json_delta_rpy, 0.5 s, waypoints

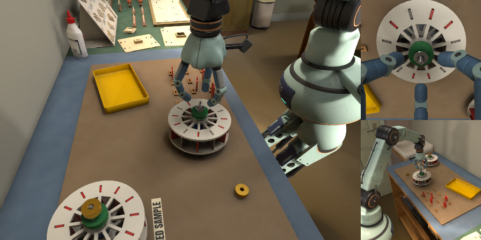R 413 336 159, 0 -1 -100, 32 95 -1, 48, tips 0 -32 147, 28 16 146, -28 16 146. Base. Camera 444 801 487, 3 -75 -66, -100 -4 0

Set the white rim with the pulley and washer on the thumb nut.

{"arm": {"position": {"x": 0.0, "y": 0.2, "z": 0.0}, "rotation": {"roll": -0.1, "pitch": 0.0, "yaw": 0.0}, "grip": 1.00, "thumb": {"thumb_x": 0.0, "thumb_y": -71.6, "thumb_z": -14.4}, "index": {"index_x": 63.6, "index_y": 36.8, "index_z": -13.5}, "middle": {"middle_x": -61.8, "middle_y": 35.8, "middle_z": -12.5}}, "base": {"forward": 0.1, "left": 0.0, "turn_left": 0.0}}
